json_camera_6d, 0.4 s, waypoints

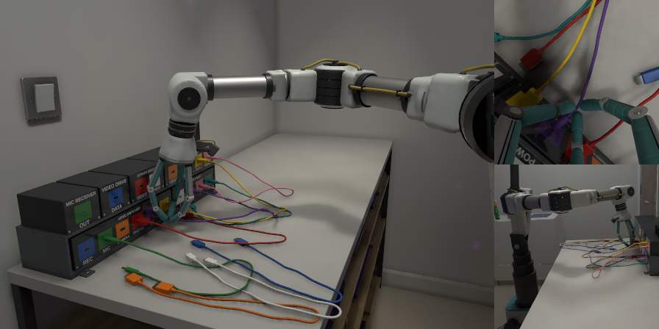R -183 121 940, -19 92 33, -13 31 -94, 6, tips 0 -8 201, 10 6 201, -7 5 200. Base. Camera 393, -1 -97 -25
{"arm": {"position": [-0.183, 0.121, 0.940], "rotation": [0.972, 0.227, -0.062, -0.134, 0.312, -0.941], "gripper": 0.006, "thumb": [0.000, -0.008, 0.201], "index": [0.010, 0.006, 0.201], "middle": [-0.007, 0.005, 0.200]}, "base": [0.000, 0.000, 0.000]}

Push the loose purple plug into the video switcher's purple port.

{"arm": {"position": [-0.183, 0.121, 0.939], "rotation": [0.972, 0.227, -0.062, -0.133, 0.312, -0.941], "gripper": 0.000, "thumb": [0.000, 0.000, 0.197], "index": [-0.004, -0.003, 0.196], "middle": [0.003, -0.001, 0.196]}, "base": [0.000, 0.000, 0.000]}
